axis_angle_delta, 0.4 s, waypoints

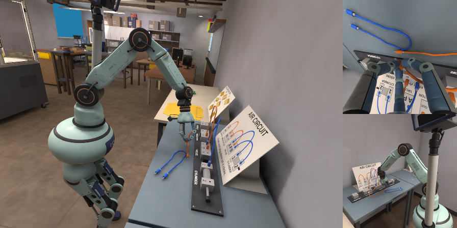R 507 -74 90, 12 -43 -89, 73 65 -21, 8, tips 0 -9 144, 12 5 145, -12 5 145. Base. Camera 351 -835 572, 7 91 -41, 99 -3 10

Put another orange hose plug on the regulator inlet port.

position: 9.6 13.3 1.1; rotation: 0.86 -0.50 -0.07 23.8; gripper: 0.0; thumb: 0.0 0.2 -0.1; index: -1.2 -0.2 -0.5; middle: 1.1 -0.3 -0.5
base: 0.0 0.0 0.0
